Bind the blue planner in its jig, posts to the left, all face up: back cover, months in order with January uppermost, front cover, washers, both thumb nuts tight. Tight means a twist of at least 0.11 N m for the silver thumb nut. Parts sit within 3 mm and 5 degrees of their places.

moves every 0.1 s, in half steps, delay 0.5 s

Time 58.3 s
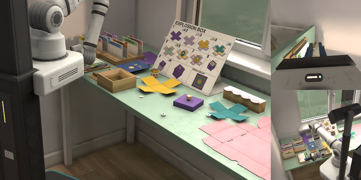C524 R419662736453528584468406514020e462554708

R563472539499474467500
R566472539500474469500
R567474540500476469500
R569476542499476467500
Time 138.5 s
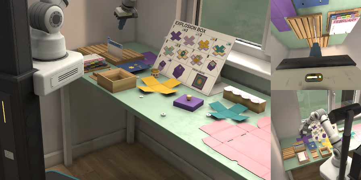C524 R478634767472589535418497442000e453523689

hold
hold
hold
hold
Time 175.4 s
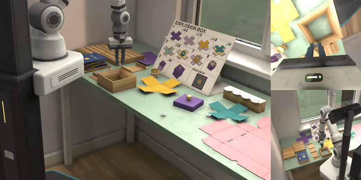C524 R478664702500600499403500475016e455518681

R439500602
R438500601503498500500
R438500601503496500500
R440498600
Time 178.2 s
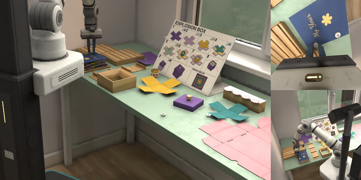C524 R440672767500600500404500471016e428539714

hold
hold
hold
R499500498500500500514
hold
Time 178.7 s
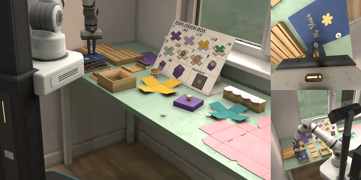C524 R440673767500600500404500471016e428540714

R500500500
hold
hold
hold
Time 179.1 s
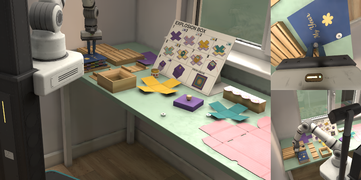C524 R440674767500600500404500471016e428540714

R500484500
R502468496
R512452477500498500500
R526452453500496500500
R542466429500496500500
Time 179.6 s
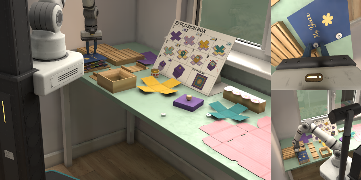C524 R440674767500600500404500471030e428540714

R552486410500494500500
R558498400497494500500
R559498399499494498500
R558498400500494500500
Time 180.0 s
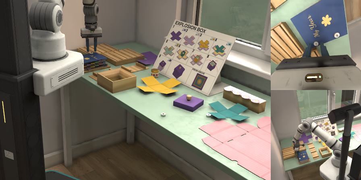C524 R441667764500600500405500470030e429533709

R558498400500494500500
R559500399499494498500
R558498400499494498500
R558498400499494498500
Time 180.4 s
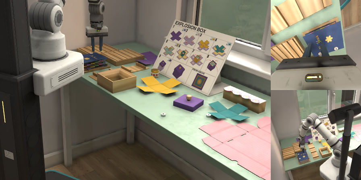C524 R452664746500600500406500467030e437525700

R558498400499494498500
R559500399497492500500
R559498399500492500500
R559498399500494500500
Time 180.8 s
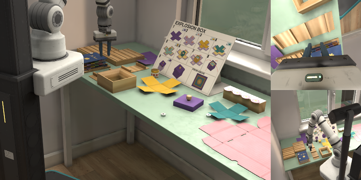C524 R464664725500600500407500462030e446521691

R558498400499494498500
R558500400497494500500
R558498400499494498500
R558498397499494498500
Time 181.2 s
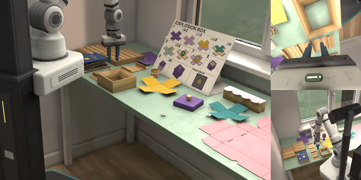C524 R476664704500600500409500457030e457518680

R559498399499494498500
R560500400499494498500
R560500400500494500500
R559498399498494501500
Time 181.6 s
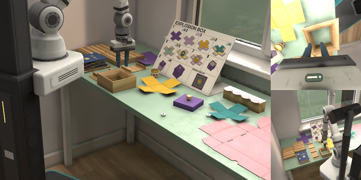C524 R488664684500600500411500454030e466517666

R559498399497494500500
R559500399499494498500
R559500399499494498500
R559498399499494498500
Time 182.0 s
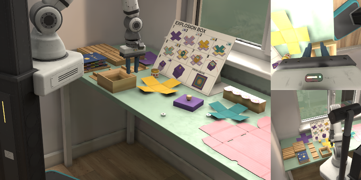C524 R500664663500600500414500450030e473517651

R558498400499494498500
R558500400500494500500
R556504402498494501500
R551520411497494500500
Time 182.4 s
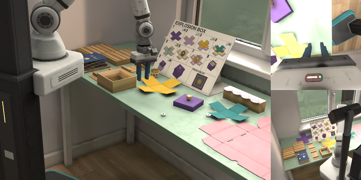C524 R512663642500600501416500446030e479519637

R542542426
R529564453499498498500
R515574477
R505564493
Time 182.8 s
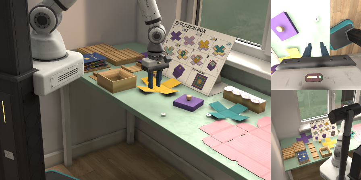C524 R524663622500600501418500442030e482523623

R500546500
R500522500
R500508500500498500500
hold
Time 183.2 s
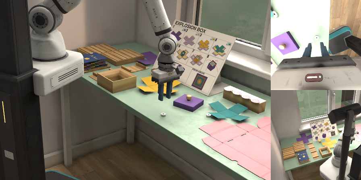C524 R531673609500600500420500440030e490534616

R500500500500500500500
R498500501
R493510501
R488522502
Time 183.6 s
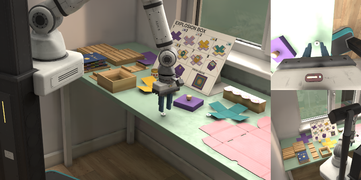C524 R532681608500600500420500440030e494539615

R491530502
R497528500
R500518500
hold
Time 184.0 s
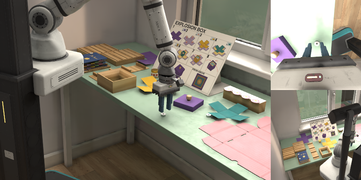C524 R531682608500600500420500440030e494539615

hold
R500498500
hold
hold
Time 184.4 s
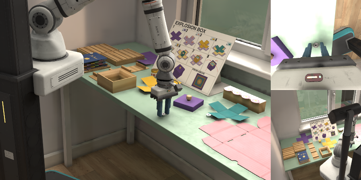C524 R530687608500600500420500440030e496543615

R500500500500500500470
hold
hold
hold
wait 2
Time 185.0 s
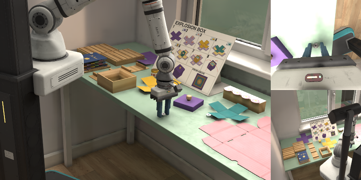C524 R530687608500600500420500440030e496543615

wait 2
R500484500
R500464500
R498432501
R496412508
R483408532
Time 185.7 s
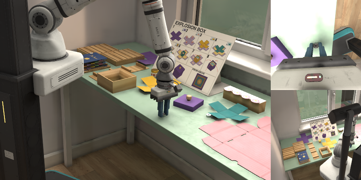C524 R530687608500600500420500440019e496543615

R468424558500498500500
R454454582500496500500
R447480596501496502500
R442496603501496502500
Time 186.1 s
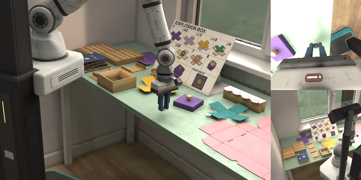C524 R530675609500600500420500440019e490533616

R441498604501494502500
R441498604
R442498603500496500500
R442500603500496500500
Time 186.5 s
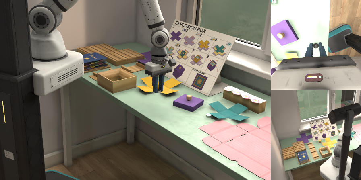C524 R521664624500600500421500438019e482522627

R441500604501494502500
R442498605501494502500
R441498604
R441498604503496500500
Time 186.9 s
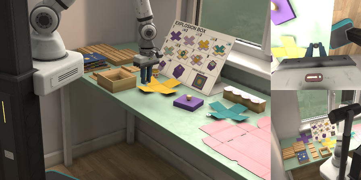C524 R509664645500600499423500436019e477519641

R441500604503494500500
R442500605
R442500605500496500500
R442498605501496502500
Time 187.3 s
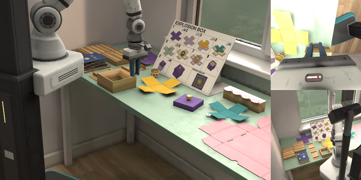C524 R497664667500600499426499433019e471517657

R442498605501494502500
R442498605
R442500605501496502500
R441500604501496502500
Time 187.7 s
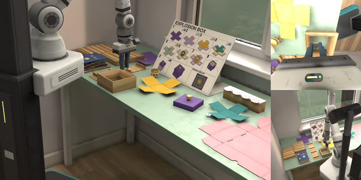C524 R484664688501600499428500431019e462517671

R441500604501494502500
R442498605
R442500605501496502500
R442500605503496500500
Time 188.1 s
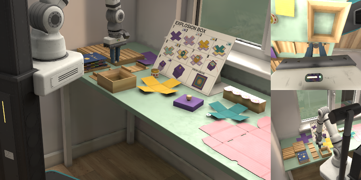C524 R472663709500600499430500428019e452518684

R441498604502494499500
R442498603500494500500
R444500601
R447500593501496502500
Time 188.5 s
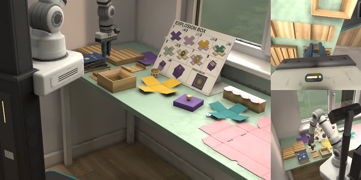C524 R460663730500600499433499426019e442522695

R453500581501496502500
R463498565
R473500549501498502500
R485500526
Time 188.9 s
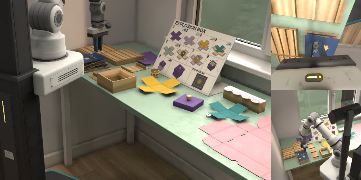C524 R448663752501600499435500424019e433527704

hold
R500498500
hold
R500500500
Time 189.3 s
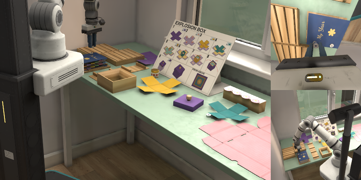C524 R440663766500600499437500422019e427533709

R502512499
R502526499
R503534500
R502532499
R502524499
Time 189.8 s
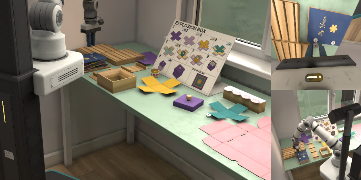C524 R439663767500600500437500422019e427533710

R500516500
R500508500
hold
hold
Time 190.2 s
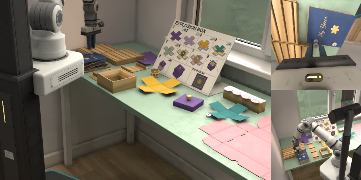C524 R440668767500600500437500422019e428537712

hold
hold
R500498500500522500500
R500498500500548500500
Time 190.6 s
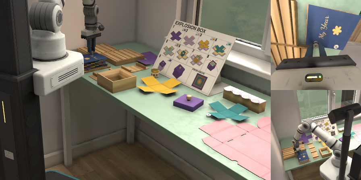C524 R440671767500600500437500422019e428539713

R500500500500578500500
R500500500500600500500
R500500500500610500500
R500500500500612500500
R500500500498612501500
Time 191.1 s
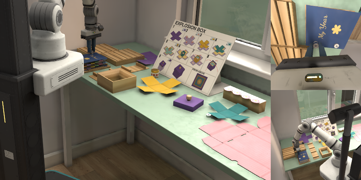C524 R440671767500600500426500433019e428539713

R500500500498612501500
R500500500498614501500
R500500500500614500500
R500500500500614500500
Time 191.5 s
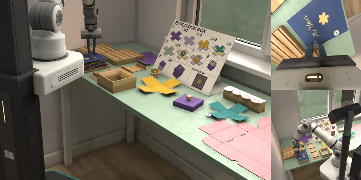C524 R440671767500600500400500501019e428539713

R500500500500612500500
R500500500500612500500
R498500501500614500500
R498500501500614500500
